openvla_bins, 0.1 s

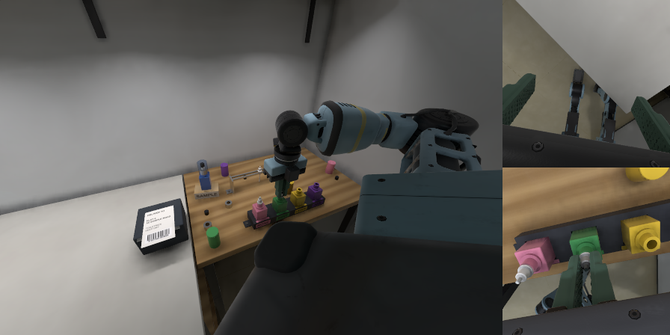R 93 77 521, 0 82 57, 92 -22 33, 11. L -330 173 75, 0 82 57, 54 -48 69, 110. Head -57 34. Camera 457, 0 -82 -57

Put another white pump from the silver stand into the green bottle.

128 128 128 128 128 128 54 128 128 128 128 128 128 255 128 128
